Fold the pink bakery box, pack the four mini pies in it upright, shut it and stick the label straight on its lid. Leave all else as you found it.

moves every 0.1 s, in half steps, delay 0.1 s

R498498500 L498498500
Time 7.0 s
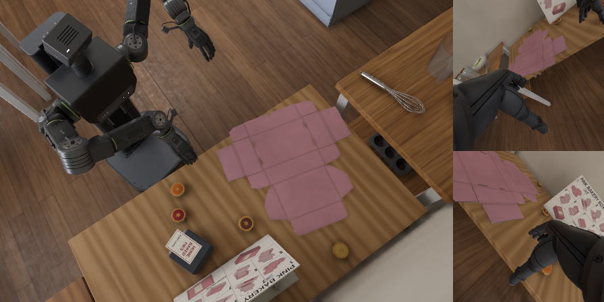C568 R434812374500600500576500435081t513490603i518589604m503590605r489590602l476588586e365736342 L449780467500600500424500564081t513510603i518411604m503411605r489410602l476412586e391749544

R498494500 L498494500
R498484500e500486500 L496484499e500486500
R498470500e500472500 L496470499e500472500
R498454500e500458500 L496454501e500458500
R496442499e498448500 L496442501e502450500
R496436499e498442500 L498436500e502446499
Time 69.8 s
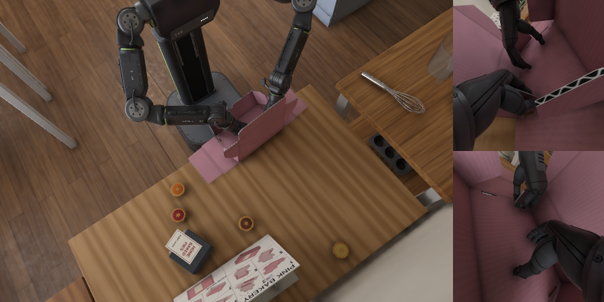C568 R491833400500600499598500483064t511501605i517578605m503578605r490579602l477580590e394780406 L518833415509599487549506587000t510467603i517459604m502457603r490456601l477456591e550748494

hold
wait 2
R494474501t501499500i501501500m501501501r500501500l500501500
R494430501500502500500t501494500i501505500m501505501r500505500l500504499
R494390501498508491500t501489499i500508500m501508500r500509500l500507497
R488380499495516485500t501490499i500509499m500509500r500509500l500506497
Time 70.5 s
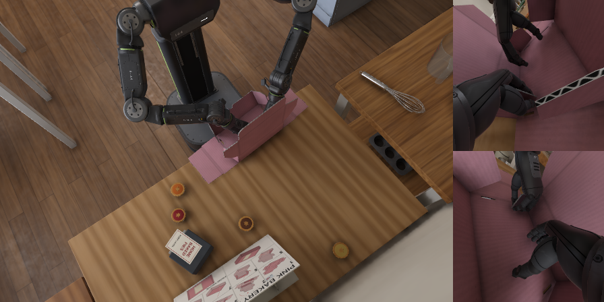C568 R490824400501600499598499481075t512496605i518583606m504583606r490584602l477583588e392778404 L518833415509599488549506587000t510467603i517459604m502457603r490456601l477456591e550748495

R471396493491522477500i500506499
R453414483488528473500m500503500
R435432471487532468500t500499500
R425444460487534466500
R424460448487534466500e396490523
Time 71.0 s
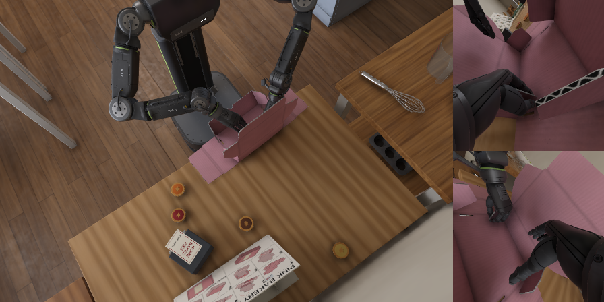C568 R481805396520597488590477463081t513489603i518588605m503589605r490590602l477588586e377776405 L518833415509599488549506587000t510467603i517459604m502457603r490456601l477456591e550748495

R427474436487534466500
R434488423487534468500
R444496415487532468500
R480502415489522477500
R519506418
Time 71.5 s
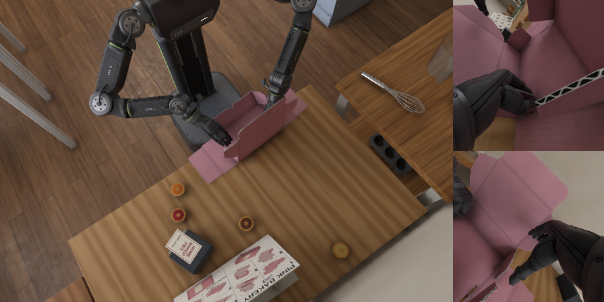C568 R469801381537589473572455448081t513489603i518588605m503589605r490590602l477588586e361776411 L518833415509599488549506587000t510467603i517459604m502457603r490456601l477456591e550748494

R549506423
R551506430
R504512466
R448518504
R404524533
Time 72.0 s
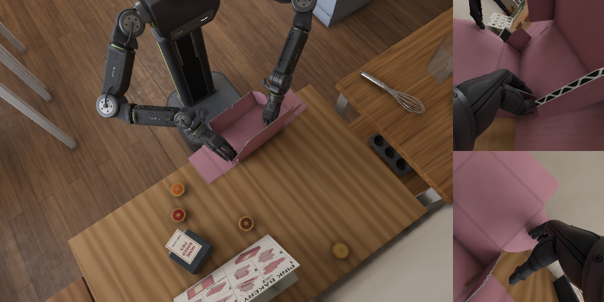C568 R472803370538588471570453447081t513489603i518588605m504589606r490589603l477588586e365777409 L518833415509599488549506587000t510467603i517459604m502457603r490456601l477456591e550747494

R387528546499500498500m499502500e389472544
R386538548493500488500m500501500e387480564
R392548549485498476500
R400560551479496466500
R404568552476494464500
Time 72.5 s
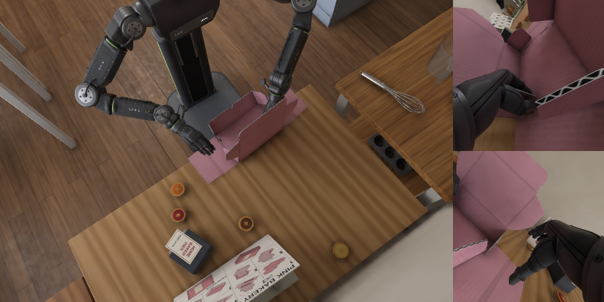C568 R450810380548580465564441452081t513490603i518588605m504590606r490590602l477588586e343776426 L518833415509599488549506587000t510467603i517459604m502457603r490456601l477456591e550748494

R401578547475496466500
R396590544476500470500
R396602542476502470500e617626769
R412610545477502468500e639590698
R455616545475500466500e630562604 L497530503
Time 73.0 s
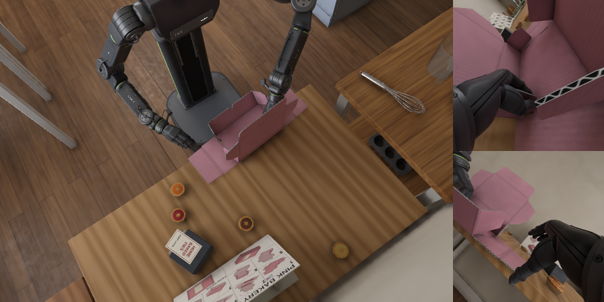C568 R431827389567559454548419466081t513489603i518588605m504590606r490590602l477588586e355802477 L518833415509599488549506587000t510467603i517459604m502457603r490456601l477456591e550748494

R497620538476500464500e607546525
R535622527478498464500e592540464
R551614520479500466500e584534429 L497532503
R541578509485500478500e560522436
R522540503
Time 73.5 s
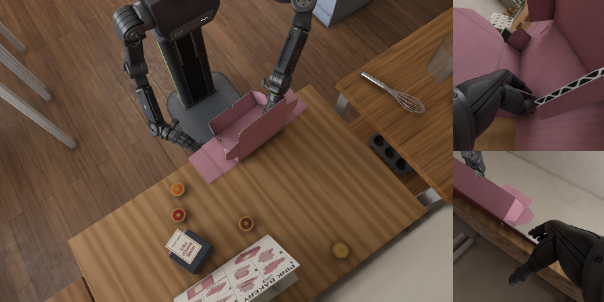C568 R436850395578532447526405482081t513489603i518588605m504590606r490590602l477588586e375811473 L518833415509599488549506587000t510467603i517459603m502457603r490456601l477456591e550748495

hold
hold
R500502498
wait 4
R499502496
hold
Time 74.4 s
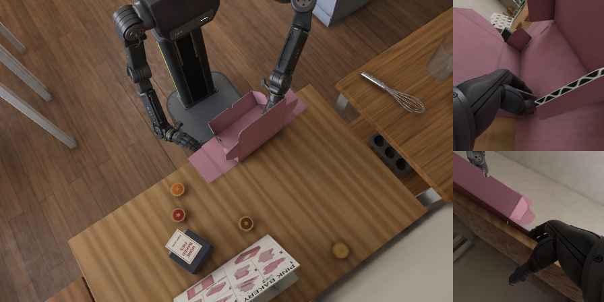C568 R436851396579531447526405483081t513489603i518588605m504590606r490590602l477588586e376811471 L518833415509599488549506587000t510467603i517459604m502457603r490456601l477456591e550748494

hold
hold
R530496478e507502479
R554488461e514504464
R552474461503496505500e493498468
R529464474507494512500
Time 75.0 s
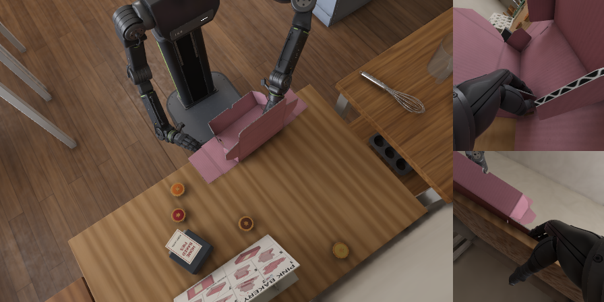C568 R442850392579531447525405483081t513489603i518588605m504590606r490590602l477588586e377812466 L518833415509599488549506587000t510467603i517459603m502457603r490456601l477456591e550748494

R509454490510490517500
R505450497512488519500
R508450500512488521500m500501499
R512450503512488521500m500503499
R517452508512492521500
